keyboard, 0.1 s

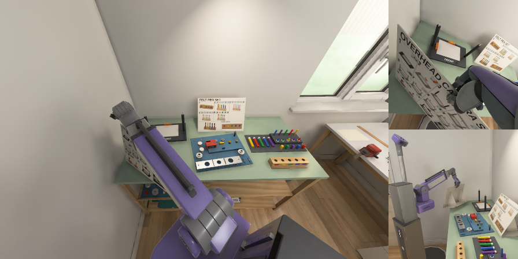R -297 550 499, -12 95 -30, 36 33 87, 0, tips 16 41 121, 23 55 121, 5 51 122, -8 29 67, -18 29 63. Base. Head -49 44. Camera 1667, 0 69 73, 100 0 0

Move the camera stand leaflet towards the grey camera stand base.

> d1 w2 q2
